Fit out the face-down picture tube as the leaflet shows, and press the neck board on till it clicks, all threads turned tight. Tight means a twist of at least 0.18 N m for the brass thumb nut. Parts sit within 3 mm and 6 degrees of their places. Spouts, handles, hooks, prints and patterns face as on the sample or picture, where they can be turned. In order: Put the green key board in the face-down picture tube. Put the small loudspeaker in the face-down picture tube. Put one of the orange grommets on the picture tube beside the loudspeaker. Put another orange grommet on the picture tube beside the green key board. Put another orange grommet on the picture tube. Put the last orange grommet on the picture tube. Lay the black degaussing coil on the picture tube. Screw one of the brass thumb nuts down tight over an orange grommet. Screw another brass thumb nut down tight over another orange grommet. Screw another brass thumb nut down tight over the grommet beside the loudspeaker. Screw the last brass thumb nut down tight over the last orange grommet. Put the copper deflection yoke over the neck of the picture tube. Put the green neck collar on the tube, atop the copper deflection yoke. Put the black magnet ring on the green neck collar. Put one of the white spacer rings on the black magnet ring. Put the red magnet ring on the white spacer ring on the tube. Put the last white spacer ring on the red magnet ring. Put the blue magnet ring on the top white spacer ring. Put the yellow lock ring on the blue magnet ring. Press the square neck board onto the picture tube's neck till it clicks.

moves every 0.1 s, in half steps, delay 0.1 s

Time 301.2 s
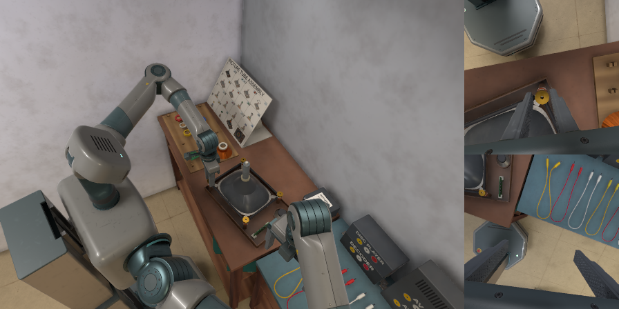C549 R539693318500600500563500422128e545665244 L478765437500600499449500586034e424670497

L498500499500362500500
L498500499500362500500
L497500500500362500500e500506500
L497498500500362500500
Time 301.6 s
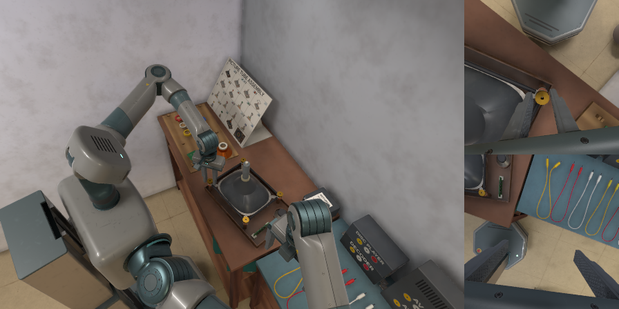C549 R539693318500600500563500423128e546665244 L478765436500600500401500510034e424672497

L497498500500362500500
L497498500500362500500
L497500500500362500500e499506502
L497500500500362500500
